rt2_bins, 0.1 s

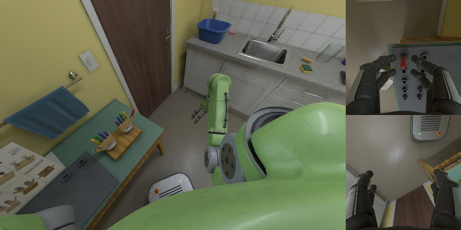R 380 -341 262, 0 0 -100, 0 100 0, 126, tips 18 -74 147, 18 74 147, -18 74 147, -18 -74 147. L -19 757 116, 0 0 -100, 86 52 0, 32, tips 19 24 147, 18 -24 147, -18 -24 147, -18 25 147. Base. Camera 96 -23 851, 51 -20 -84, -36 -93 0

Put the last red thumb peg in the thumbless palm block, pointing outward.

0 128 128 128 128 128 128 0 128 128 128 128 128 128 128 128 128 128 128 128 128 128 123 128 128 128 190 128 128 128 128 128 128 128 128 128 128 128 128 128 128 128
